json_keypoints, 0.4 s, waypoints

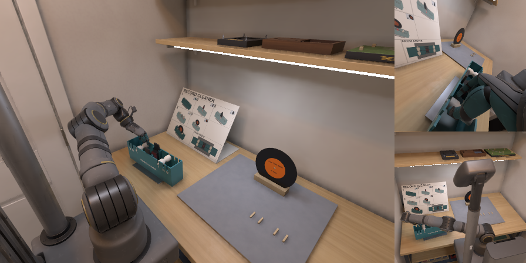R 356 399 109, 28 3 -96, 11 -99 0, 17, tips 13 18 105, 13 58 105, 5 37 53. Base. Camera -15 -379 627, 59 64 -49, 74 -68 0
{"arm": {"points": [323.1, 395.8, 224.2, 354.1, 417.5, 108.8, 358.3, 380.6, 109.0], "thumb": [13.4, 18.0, 104.6], "index": [12.8, 58.2, 105.3], "middle": [5.5, 37.3, 53.4]}, "base": [0.0, 0.0, 0.000]}

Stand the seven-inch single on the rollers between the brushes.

{"arm": {"points": [365.4, 331.1, 276.8, 385.6, 358.4, 159.7, 396.7, 316.6, 159.8], "thumb": [12.4, 14.4, 104.6], "index": [12.8, 63.3, 105.4], "middle": [5.5, 36.0, 61.3]}}
